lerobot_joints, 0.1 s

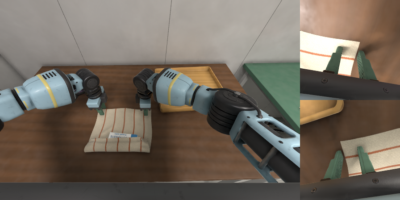R joints 92 -2 -87 53 72 -81 -35, 554 22 13, 0 0 -100, -100 -2 0, 32. L joints 93 37 -90 78 78 -76 -47, 556 249 13, 0 -1 -100, 100 1 0, 32. Torso joints 451. Base. Head 0 50. Camera 163 0 561, 64 0 -77, 0 -100 0
{"right_j1.pos": 91.6, "right_j2.pos": -1.7, "right_j3.pos": -87.2, "right_j4.pos": 53.2, "right_j5.pos": 72.4, "right_j6.pos": -81.2, "right_j7.pos": -35.4, "right_grip.pos": 29, "left_j1.pos": 93.2, "left_j2.pos": 37.2, "left_j3.pos": -90.2, "left_j4.pos": 78.3, "left_j5.pos": 78.2, "left_j6.pos": -76.1, "left_j7.pos": -46.7, "left_grip.pos": 29, "t1.pos": 450.7, "forward.pos": 0.0, "left.pos": 0.0, "turn_left.pos": 0.0, "pan.pos": 0.0, "tilt.pos": 50.0}

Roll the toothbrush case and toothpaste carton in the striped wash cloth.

{"right_j1.pos": 91.5, "right_j2.pos": -1.5, "right_j3.pos": -87.3, "right_j4.pos": 53.7, "right_j5.pos": 72.1, "right_j6.pos": -81.0, "right_j7.pos": -35.1, "right_grip.pos": 22, "left_j1.pos": 93.1, "left_j2.pos": 37.5, "left_j3.pos": -90.3, "left_j4.pos": 78.7, "left_j5.pos": 78.0, "left_j6.pos": -75.8, "left_j7.pos": -46.5, "left_grip.pos": 22, "t1.pos": 450.1, "forward.pos": -0.1, "left.pos": -0.1, "turn_left.pos": 0.0, "pan.pos": 0.0, "tilt.pos": 50.0}
